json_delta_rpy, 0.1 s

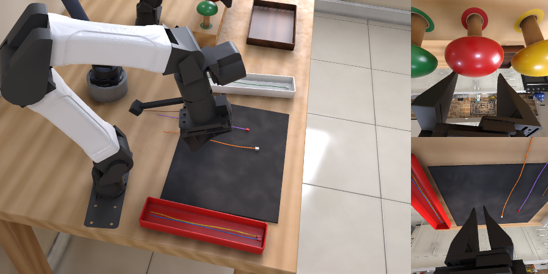R 232 -237 80, 29 1 -96, -4 100 0, 16. L 305 307 106, 62 -5 -78, 27 95 15, 75. Camera 248 -843 794, 1 66 -75, 100 5 5

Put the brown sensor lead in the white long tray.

{"right": {"position": {"x": -6.2, "y": 22.8, "z": 0.3}, "rotation": {"roll": -0.1, "pitch": -0.1, "yaw": 0.7}}}
